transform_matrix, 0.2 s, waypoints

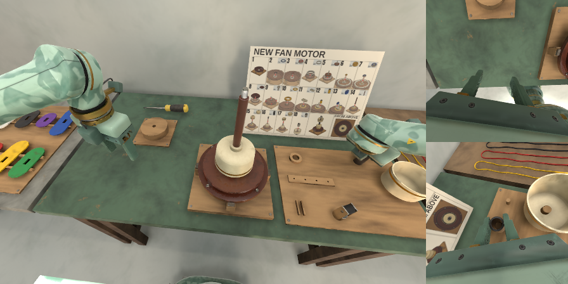R 537 -452 50, 34 -58 -74, -87 -50 -1, 27. L 407 264 139, 0 0 -100, -27 -96 1, 60. Base. Head 6 50. Camera 163 7 494, 64 6 -77, 10 -100 0
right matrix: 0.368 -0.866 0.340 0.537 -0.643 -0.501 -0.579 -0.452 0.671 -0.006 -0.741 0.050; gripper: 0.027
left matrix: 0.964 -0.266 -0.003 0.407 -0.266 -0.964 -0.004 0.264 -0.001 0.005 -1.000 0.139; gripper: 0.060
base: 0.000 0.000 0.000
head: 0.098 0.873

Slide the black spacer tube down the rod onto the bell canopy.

right matrix: 0.366 -0.867 0.338 0.536 -0.645 -0.499 -0.579 -0.450 0.671 -0.006 -0.741 0.078; gripper: 0.000
left matrix: 0.964 -0.266 -0.003 0.407 -0.266 -0.964 -0.005 0.265 -0.001 0.005 -1.000 0.139
head: 0.100 0.874
